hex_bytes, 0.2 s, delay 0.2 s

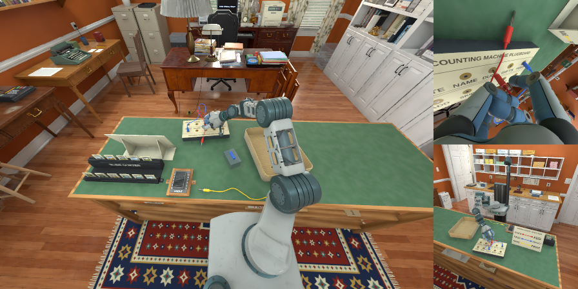R -72 650 703, -66 67 34, -59 -74 31, 0, tips 0 20 130, 22 0 158, 0 -19 96, -22 0 158. Base. Head 1 51. Camera 752, 0 77 63, 100 0 0

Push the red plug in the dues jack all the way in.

7F5811820800800800FFF800800800800800800800800800800800800800800800800800
